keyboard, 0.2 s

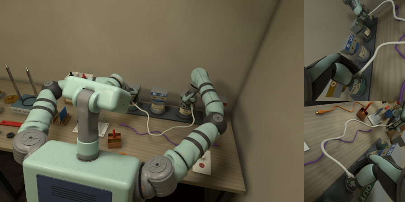R 266 703 844, 46 89 2, -88 46 8, 9, tips 11 25 105, 21 46 106, 6 48 106. L -57 701 863, 0 99 13, -76 8 -64, 10, tips 12 -26 105, 20 -47 106, 5 -49 105. Base. Camera 850, 4 62 78, 100 -7 0

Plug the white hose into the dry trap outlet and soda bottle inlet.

R> x9 middle -1 -1 -1 L> d15 r1 s4 i1 e8 l2 x10
